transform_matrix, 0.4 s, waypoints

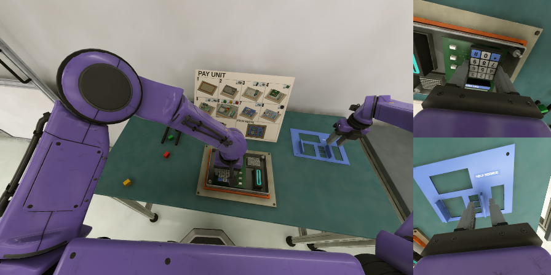R 545 -551 63, 0 0 -100, -15 -99 0, 33. L 384 -60 48, 0 0 -100, 10 100 0, 57. Base. Camera 124 3 634, 59 3 -81, 5 -100 0
right matrix: 0.989 -0.151 0.001 0.545 -0.151 -0.989 0.004 -0.551 0.001 -0.004 -1.000 0.063; gripper: 0.033
left matrix: -0.995 0.099 0.002 0.384 0.099 0.995 -0.004 -0.060 -0.003 -0.004 -1.000 0.048; gripper: 0.057
base: 0.000 0.000 0.000

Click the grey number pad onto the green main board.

right matrix: 0.988 -0.152 0.003 0.545 -0.152 -0.988 0.004 -0.551 0.002 -0.004 -1.000 0.063
left matrix: -0.995 0.099 0.002 0.384 0.098 0.995 -0.004 -0.060 -0.003 -0.004 -1.000 0.046; gripper: 0.072
